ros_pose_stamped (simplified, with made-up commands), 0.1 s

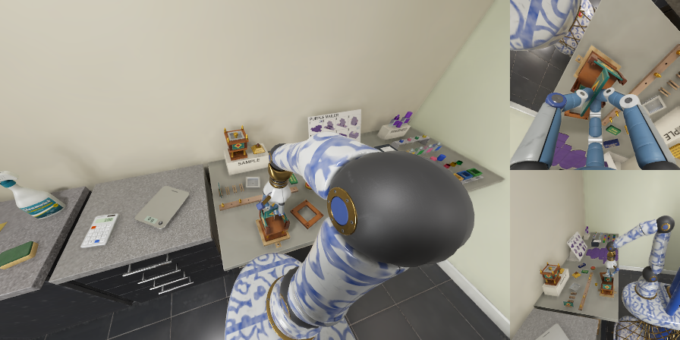R 338 -37 205, -2 1 -100, 100 8 -2, 0, tips 0 -11 146, 6 4 145, -5 4 145. Base. Camera 18 129 759, 68 -19 -70, -27 -96 0
pose: {position: {x: 0.3385, y: -0.0373, z: 0.2054}, orientation: {x: -0.680, y: -0.733, z: 0.001, w: 0.011}}
gripper: {position: 0.0002}
thumb: {thumb_x: 0.0000, thumb_y: -0.0108, thumb_z: 0.1458}
index: {index_x: 0.0061, index_y: 0.0039, index_z: 0.1450}
middle: {middle_x: -0.0050, middle_y: 0.0038, middle_z: 0.1454}
base: {forward: 0.0000, left: 0.0000, turn_left: 0.000}

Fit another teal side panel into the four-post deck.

pose: {position: {x: 0.3151, y: -0.0495, z: 0.1943}, orientation: {x: -0.702, y: -0.712, z: 0.006, w: 0.013}}
gripper: {position: 0.0045}
thumb: {thumb_x: 0.0000, thumb_y: 0.0037, thumb_z: 0.1378}
index: {index_x: -0.0114, index_y: -0.0065, index_z: 0.1328}
middle: {middle_x: 0.0119, middle_y: -0.0070, middle_z: 0.1326}
